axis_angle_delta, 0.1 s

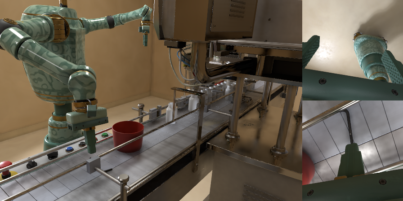R 264 -689 48, 10 -15 -98, -83 -55 0, 0. L 492 355 287, 0 0 -100, 0 -100 0, 110. Camera 375 -1359 416, 9 95 -30, 100 -9 3

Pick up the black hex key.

right position: 0.4 -0.6 -0.5; rotation: 0.60 0.41 -0.69 2.2; gripper: 2.6
left position: 0.0 0.0 0.0
